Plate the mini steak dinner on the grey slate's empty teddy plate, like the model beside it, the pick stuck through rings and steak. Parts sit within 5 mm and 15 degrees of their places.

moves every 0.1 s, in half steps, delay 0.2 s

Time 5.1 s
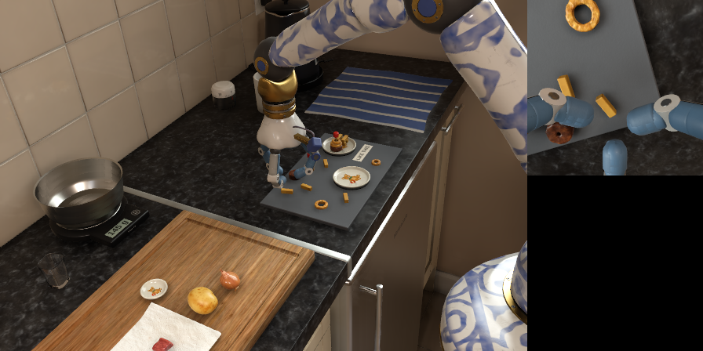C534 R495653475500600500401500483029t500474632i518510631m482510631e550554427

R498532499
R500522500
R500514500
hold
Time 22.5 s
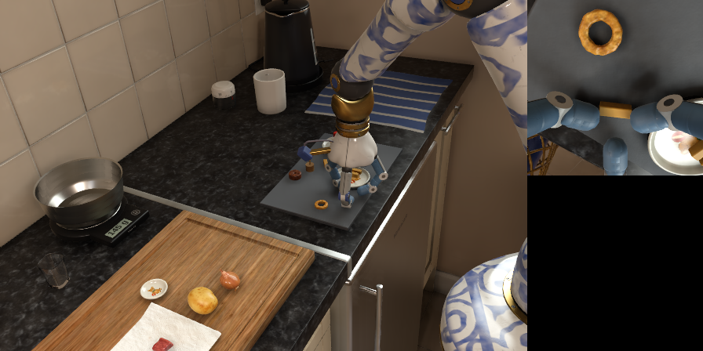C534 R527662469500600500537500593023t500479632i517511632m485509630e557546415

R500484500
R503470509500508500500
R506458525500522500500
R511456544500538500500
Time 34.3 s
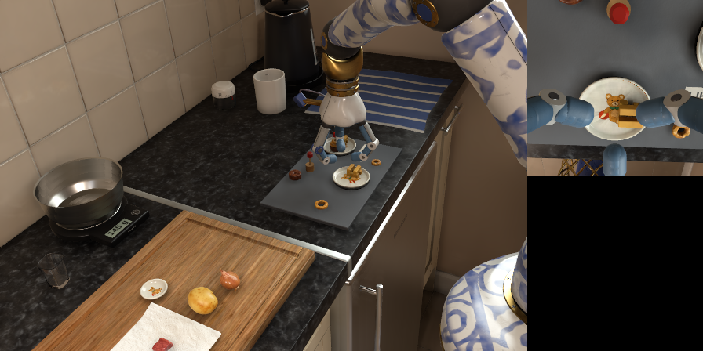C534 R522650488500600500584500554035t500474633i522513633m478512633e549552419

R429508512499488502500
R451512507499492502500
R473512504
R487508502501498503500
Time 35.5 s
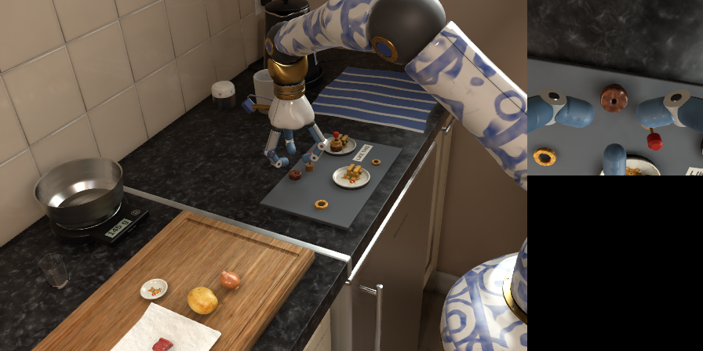C534 R500652491500600500577500563035t500474633i522513633m478512633e539563424

R500534500
R500524500
R500514500
R501506498
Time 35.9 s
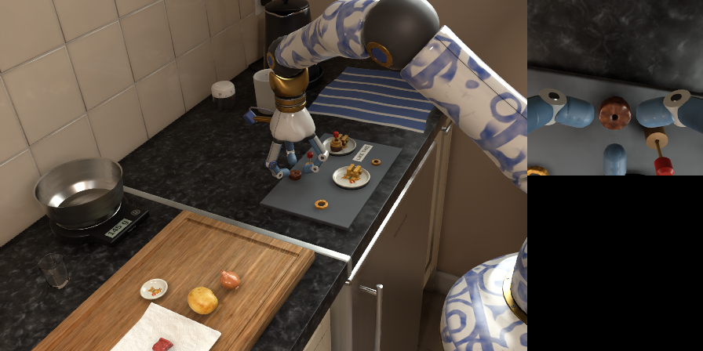C534 R500659491500600500577500563035t500474633i522513633m478512633e537565425

hold
R500500500
hold
Rt500503500i497498500m503499500
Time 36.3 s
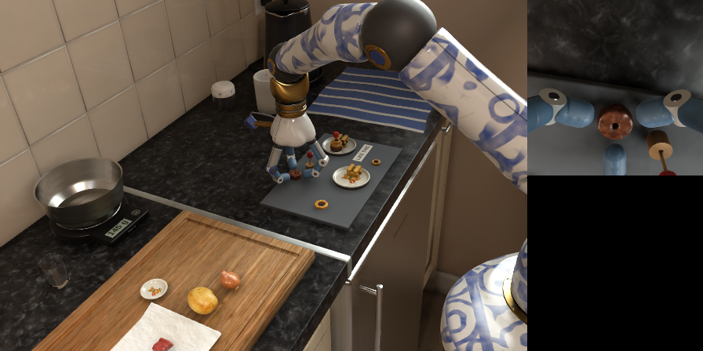C534 R500661491500600500577500563035t500474633i522513633m478512633e536565426

Rt500509500i493496500m508496500
Rt500501499i498499499m502499499
Rt500502498i496498497m504498497
Rt500502500i496498500m503498500
Rt500503501i497498501
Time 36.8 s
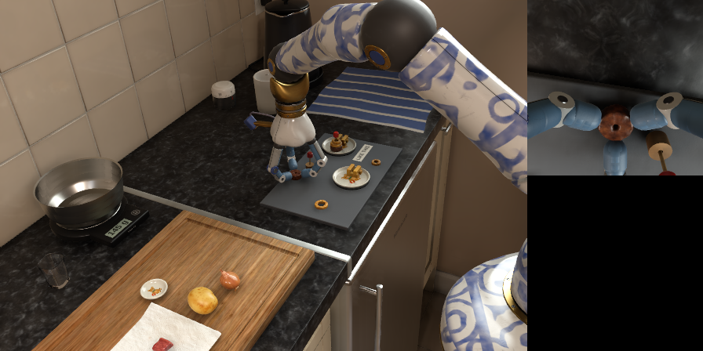C534 R500661491500600500577500563026t500479632i518511632m482510632e536565426

Rt500503501i500500501m500500501
Rt500500499i499499498m501499498
Rt500501498i496498497m504498497
hold
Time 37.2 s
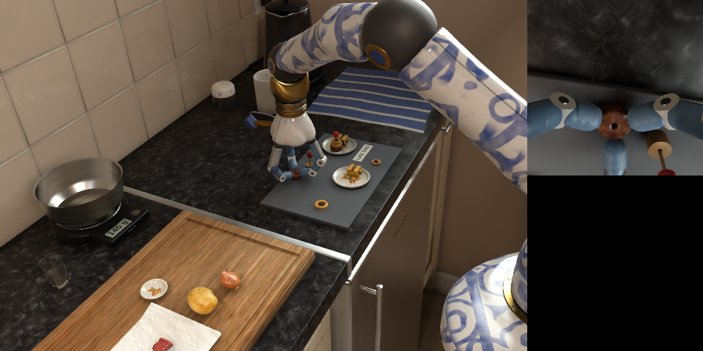C534 R500661491500600500577500563022t500481633i516510633m484510633e536565426

Rt500503499
Ri497498499
R500498500m503498499
R500490500
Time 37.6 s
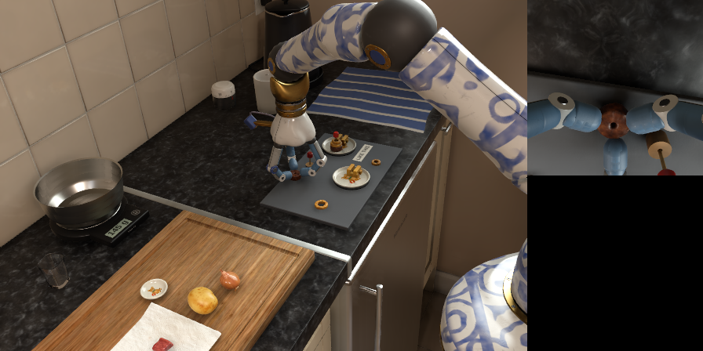C534 R500661491500600500577500563020t500480632i515509631m485509631e536565426

R503480499500498500500
R516458495500494500500
R535440489500488500500
R568442478500474500500
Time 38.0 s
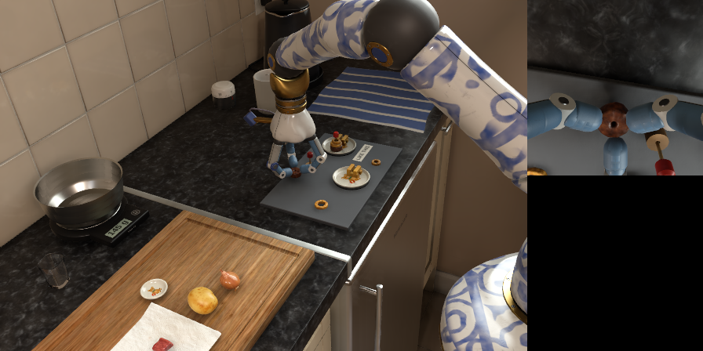C534 R501658491500600500577500564020t500481632i515509632m485509632e537564425

R595458468500464500500
R600484466500462500500
R586506470501466498500
R557520481499478497500
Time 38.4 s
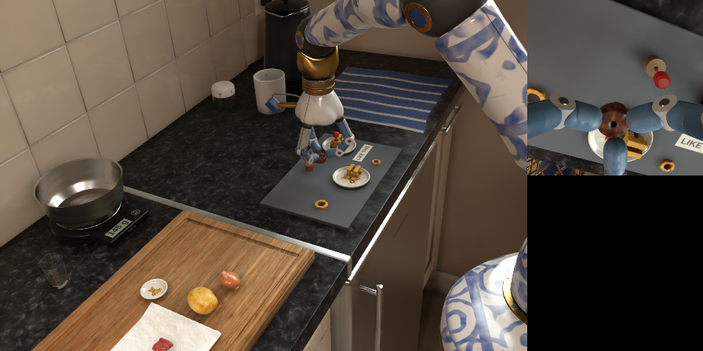C534 R516648486499600500563500578020t500481632i515509632m485509632e548553420

R528522490499490497500
R511514497
hold
hold
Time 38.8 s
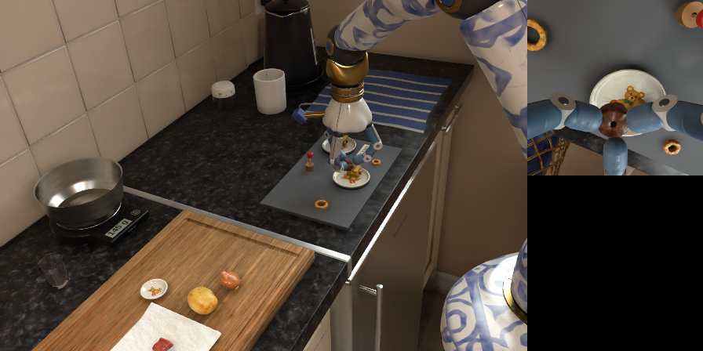C534 R527651482500600500551500586020t500481632i515509632m485509632e556547418

R500500500500498500500
hold
R500500500500500500500
R500502500
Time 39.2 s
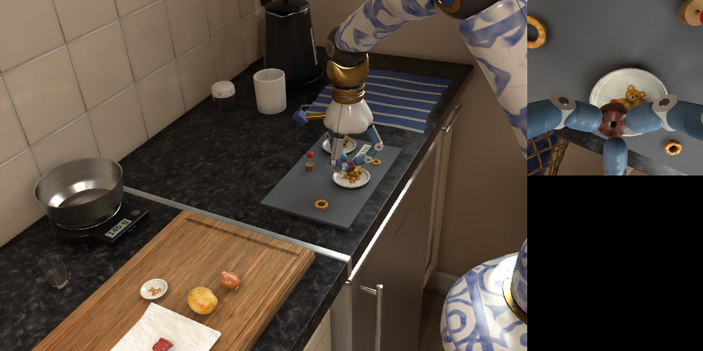C534 R527652482500600500551500586020t500481632i515509632m485509632e556547418

R500516500
R500528500
R499532502
R502528501
R502520501
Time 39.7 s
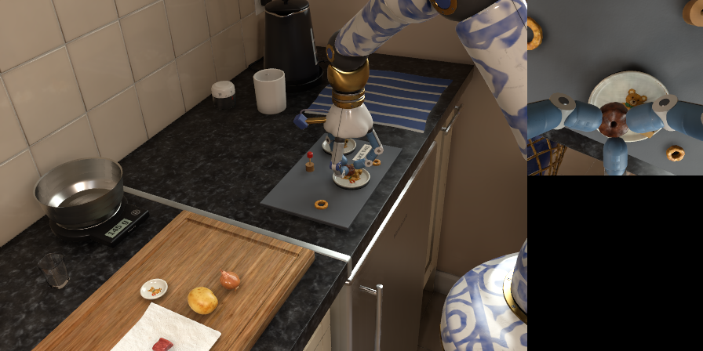C534 R527655482500600500551500586020t500481632i515509632m485509632e554548419

R500512500
R500506500
R500504500
hold
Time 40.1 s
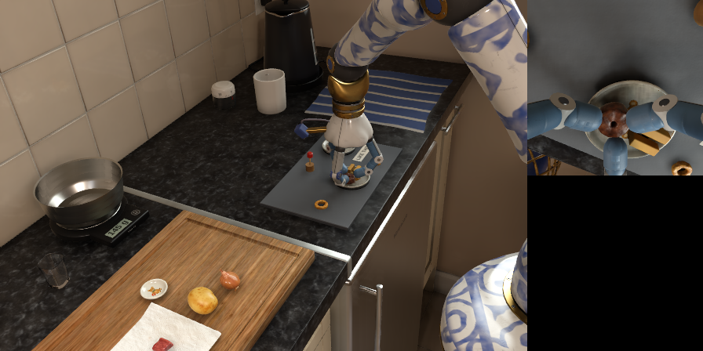C534 R527659482500600500551500586020t500481632i515509632m485509632e553550421

hold
Rt500501499i499499499m501498499
Rt500500501i499500500m501500500
Rt500499500i501501500m499501500
Rt500498500i502501500m498501500
Rt500497500i503501500m497501500
Rt500497500i503502500m497502500
Rt500496500i505503500m495503500
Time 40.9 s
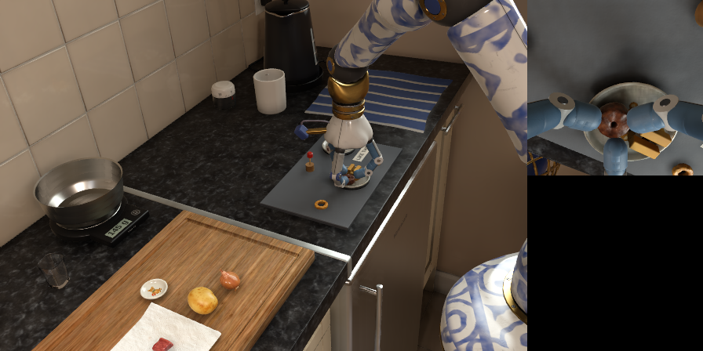C534 R527660482500600500551500586022t500480632i516510632m484509632e552550421

Ri504502501m496502501
Rm497502501
hold
hold
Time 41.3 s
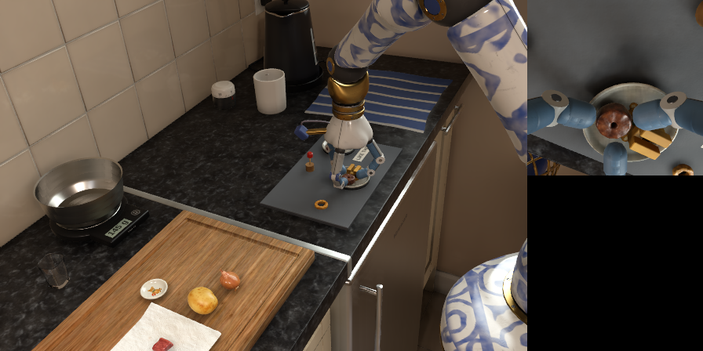C534 R527660482500600500551500586032t500475632i520512632m480512632e552550421

hold
R500492500
R499482497
R490470486
R477466473
R461470453
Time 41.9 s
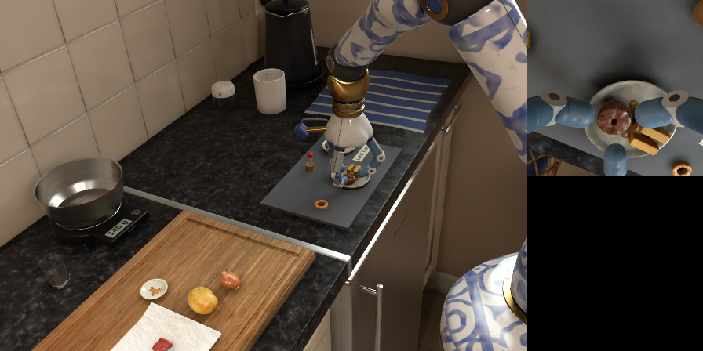C534 R527658482500600500551500586034t500475632i521512633m479513632e553549420

R448482441
R449492439
R456500448
R470502463
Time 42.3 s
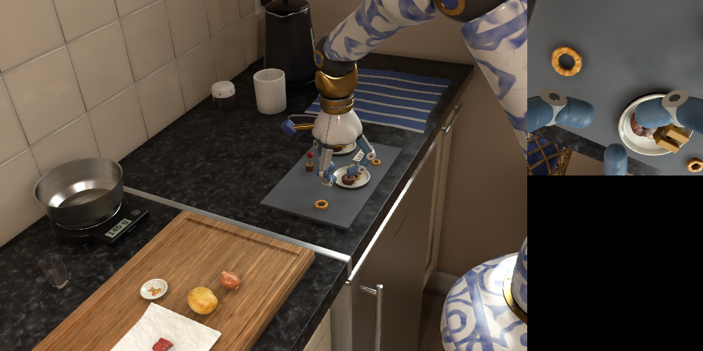C534 R519652473500600500551500586034t500475632i521512633m479513632e555547413

R482504477
R492504491
hold
hold
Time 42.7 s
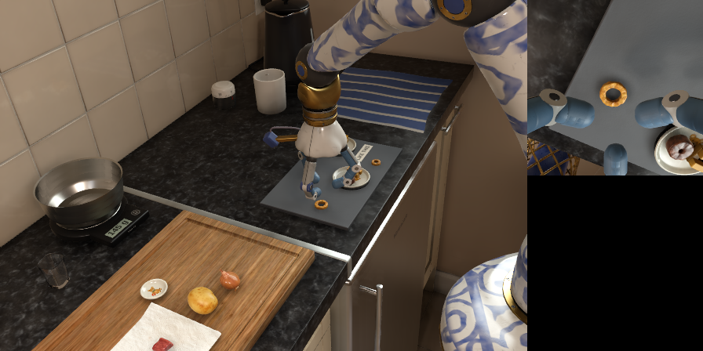C534 R513653465500600500551500586034t500475632i521512633m479513632e554546409

R500498500
R500502500
R499518502
R499534502
R499538502
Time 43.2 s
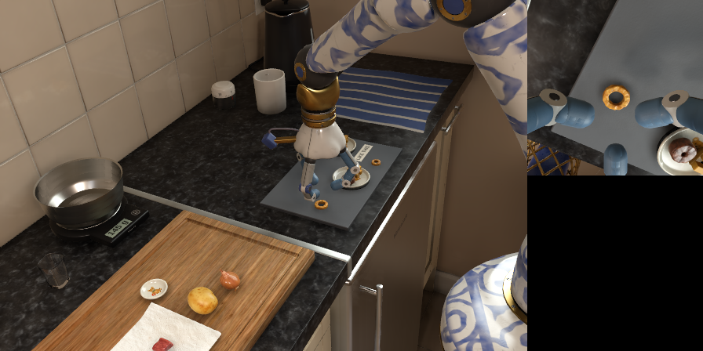C534 R512653465500600500551500586034t500475632i521512633m479513632e553547409

R497534501
R500524500
R500514500
R500506500
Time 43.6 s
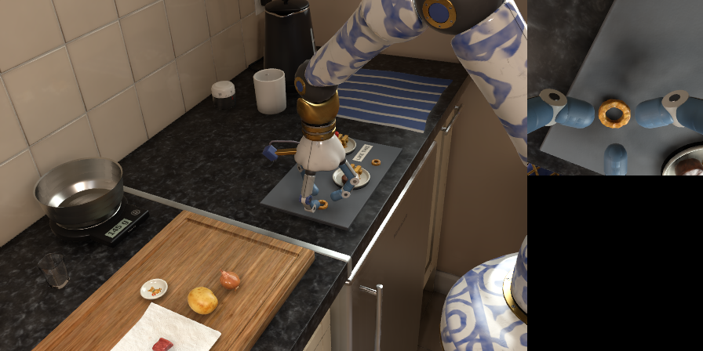C534 R512660465500600500551500586034t500475632i521512633m479513632e549549411

hold
R500500500
hold
Rt500504500i497499500m502498500
